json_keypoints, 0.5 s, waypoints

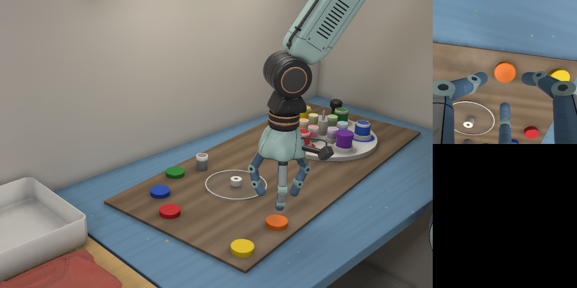R 287 277 80, 0 0 -100, 39 92 0, 58, tips 0 -37 146, 32 19 147, -32 19 147. Base. Camera -228 1122 628, 57 -71 -41, -78 -63 1
{"arm": {"points": [286.3, 277.2, 200.2, 271.8, 241.1, 80.2, 301.7, 312.8, 80.2], "thumb": [0.0, -37.2, 146.2], "index": [31.5, 18.5, 146.5], "middle": [-31.8, 18.6, 146.6]}, "base": [0.0, 0.0, 0.000]}

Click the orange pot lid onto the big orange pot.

{"arm": {"points": [286.3, 276.6, 165.6, 271.5, 241.0, 45.5, 301.6, 313.0, 45.8], "thumb": [0.0, -36.7, 146.2], "index": [31.8, 18.8, 146.6], "middle": [-31.5, 18.3, 146.6]}}
